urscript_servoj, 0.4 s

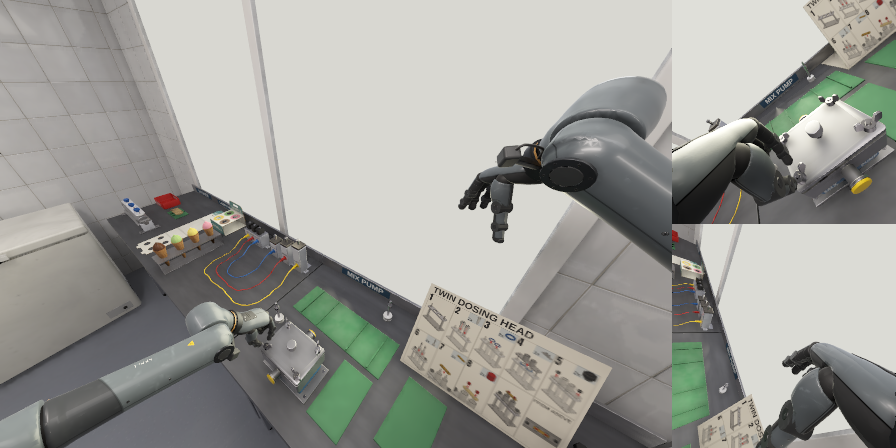R joints 42 76 -9 125 73 -96 48, 530 -275 599, 0 0 -100, 100 0 0, 96, tips 17 -13 122, 29 106 123, 6 107 125, -18 107 121. L joints 12 63 -43 110 49 -37 8, 512 241 162, 0 0 -100, -80 60 0, 6, tips 17 -31 124, 25 -62 125, 6 -44 75, -13 -40 67. Torso joints 880. Base. Camera 139 3 835, 83 3 -55, 4 -100 0
servoj([0.7386, 1.3346, -0.1524, 2.1901, 1.2828, -1.6779, 0.8376]) # right
rq_move(0) # right
set_thumb([0.017, -0.013, 0.122]) # right
set_index([0.029, 0.106, 0.123]) # right
set_middle([0.006, 0.107, 0.125]) # right
set_ring([-0.018, 0.107, 0.121]) # right
servoj([0.2130, 1.1017, -0.7587, 1.9184, 0.8551, -0.6478, 0.1336]) # left
rq_move(240) # left
set_thumb([0.017, -0.031, 0.124]) # left
set_index([0.025, -0.062, 0.125]) # left
set_middle([0.006, -0.044, 0.075]) # left
set_ring([-0.013, -0.040, 0.067]) # left
set_torso([0.880])
set_base([0.000, 0.000, 0.0000])

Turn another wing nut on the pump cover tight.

servoj([0.7397, 1.3340, -0.1539, 2.1888, 1.2822, -1.6777, 0.8371]) # right
servoj([0.2887, 1.1210, -0.8148, 1.8786, 1.0156, -0.6335, -0.0457]) # left
rq_move(239) # left
set_index([0.025, -0.063, 0.125]) # left
set_base([0.000, 0.000, 0.0003])
